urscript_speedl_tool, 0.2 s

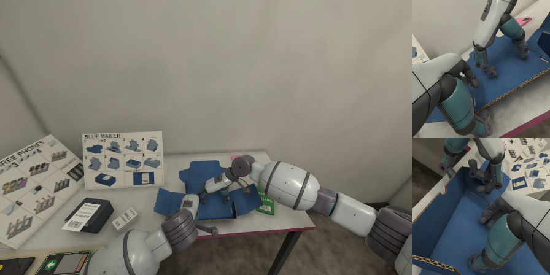R 39 652 495, 0 100 8, -100 -1 3, 77, tips 21 9 153, 30 107 154, 6 105 154. L -56 635 404, 0 98 21, 3 21 -98, 32, tips 23 -21 137, 24 -94 139, 8 -54 93. Base. Head -1 31. Camera 676, 0 51 86, 100 0 0

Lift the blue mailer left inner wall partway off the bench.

speedl(in_tool([0.000, 0.000, 0.000, 0.00, 0.00, 0.00]), a=5) # right
rq_move(93) # right
set_thumb([0.000, 0.000, 0.000]) # right
set_index([0.000, 0.000, 0.000]) # right
set_middle([0.000, 0.000, 0.000]) # right
speedl(in_tool([-0.003, -0.083, -0.026, -0.27, -0.03, 0.01]), a=5) # left
rq_move(185) # left
set_thumb([0.000, 0.000, 0.000]) # left
set_index([0.000, 0.000, 0.000]) # left
set_middle([0.000, 0.000, 0.000]) # left
set_base([0.000, 0.000, 0.00])
set_head([0.00, 0.00])
